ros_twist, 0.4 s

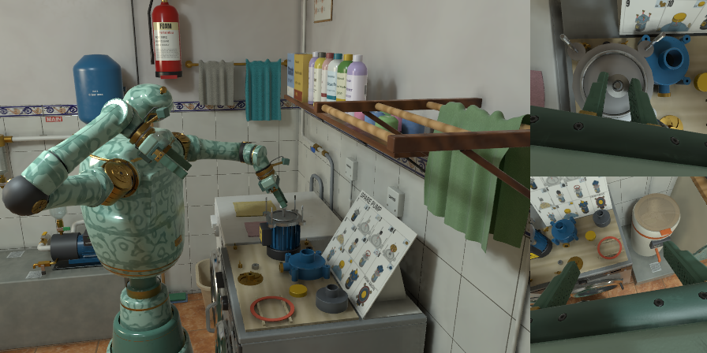R 313 -302 477, 73 15 -67, 28 -95 10, 110. L 488 202 220, 49 7 -87, 13 -99 -1, 28. Base. Camera 767 -1378 797, -21 94 -28, 98 21 0

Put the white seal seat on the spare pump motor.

right_twist: {linear: {x: 0.000, y: 0.000, z: 0.000}, angular: {x: 0.00, y: 0.00, z: 0.00}}
right_gripper: {position: 0.110}
left_twist: {linear: {x: 0.001, y: 0.000, z: -0.024}, angular: {x: 0.00, y: 0.00, z: 0.00}}
left_gripper: {position: 0.000}
cmd_vel: {linear: {x: 0.000, y: 0.000}, angular: {z: 0.000}}
